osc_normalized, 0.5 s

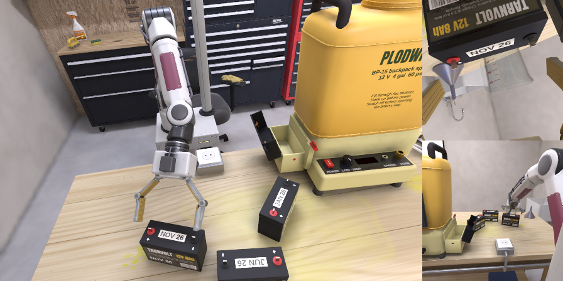R 719 -21 135, 76 -26 -60, 38 92 8, 144. Camera 1050 74 635, -78 7 -62, 15 99 -7

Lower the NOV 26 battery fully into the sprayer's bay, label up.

[0.031, -0.013, -0.121, -0.084, -0.180, -0.010, -1.00]
